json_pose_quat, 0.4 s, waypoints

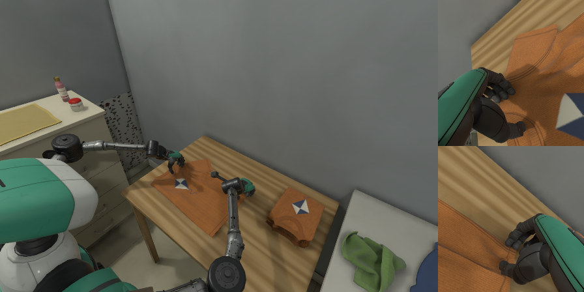R 737 -194 18, 8 1 -100, 100 -1 8, 26, tips 15 26 124, 21 67 125, 4 69 125, -13 63 122, -27 65 109. L 669 170 17, 1 -1 -100, -100 0 -1, 48, tips 15 -15 124, 21 -78 125, 4 -78 125, -13 -79 122, -27 -81 109. Base. Camera 165 -473 812, 63 46 -63, 61 -79 3
{"right": {"position": [0.737, -0.194, 0.018], "rotation": [0.024, 0.708, 0.705, 0.033], "gripper": 0.026, "thumb": [0.015, 0.026, 0.124], "index": [0.021, 0.067, 0.125], "middle": [0.004, 0.069, 0.125], "ring": [-0.013, 0.063, 0.122], "little": [-0.027, 0.065, 0.109]}, "left": {"position": [0.669, 0.170, 0.017], "rotation": [0.003, 0.706, -0.708, 0.007], "gripper": 0.048, "thumb": [0.015, -0.015, 0.124], "index": [0.021, -0.078, 0.125], "middle": [0.004, -0.078, 0.125], "ring": [-0.013, -0.079, 0.122], "little": [-0.027, -0.081, 0.109]}, "base": [0.000, 0.000, 0.000]}

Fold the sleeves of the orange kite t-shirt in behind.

{"right": {"position": [0.740, -0.193, 0.021], "rotation": [0.021, 0.708, 0.705, 0.032], "thumb": [0.015, 0.027, 0.124], "index": [0.021, 0.066, 0.124], "little": [-0.028, 0.065, 0.109]}, "left": {"position": [0.669, 0.170, 0.020], "index": [0.021, -0.079, 0.125], "ring": [-0.012, -0.078, 0.121]}}
